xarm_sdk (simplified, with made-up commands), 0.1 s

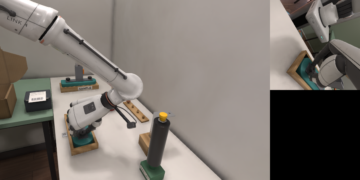R 490 -23 59, 12 50 -86, -97 26 1, 11, tips 19 40 176, 24 83 179, 9 62 95, -14 58 85, -30 57 76. Base. Camera 252 -506 494, 68 62 -40, 70 -71 10
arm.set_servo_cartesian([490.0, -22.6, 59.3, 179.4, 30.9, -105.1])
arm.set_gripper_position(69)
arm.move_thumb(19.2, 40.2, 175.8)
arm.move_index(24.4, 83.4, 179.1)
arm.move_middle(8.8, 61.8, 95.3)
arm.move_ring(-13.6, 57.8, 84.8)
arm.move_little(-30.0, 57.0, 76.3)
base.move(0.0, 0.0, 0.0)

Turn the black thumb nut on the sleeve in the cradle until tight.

arm.set_servo_cartesian([491.4, -23.7, 60.7, 179.8, 31.2, -118.5])
arm.set_gripper_position(0)
arm.move_thumb(24.9, 67.4, 167.8)
arm.move_index(28.2, 50.0, 164.7)
arm.move_middle(8.8, 61.7, 91.3)
arm.move_ring(-14.6, 58.7, 80.8)
arm.move_little(-30.0, 58.0, 73.3)
base.move(0.1, -0.1, 0.0)
